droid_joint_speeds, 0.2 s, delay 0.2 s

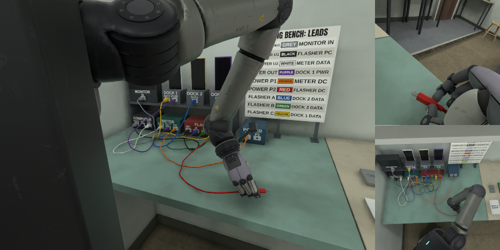R joints 130 61 -13 122 95 66 62, 143 -392 26, -14 -48 -87, -96 27 0, 1, tips 15 28 90, 16 47 92, 5 38 54, -8 35 49. Torso joints 808. Base. Camera -260 -170 362, 94 -13 -33, -16 -99 -5

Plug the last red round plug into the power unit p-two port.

[0.31, -0.17, -0.12, 0.09, -0.30, 0.00, -0.24, 1.00, -0.001, 0.005, -0.005, 0.000, 0.000, 0.000, 0.000, 0.000, 0.000, 0.000, 0.001, -0.006, 0.003, 0.000, 0.000, 0.00]
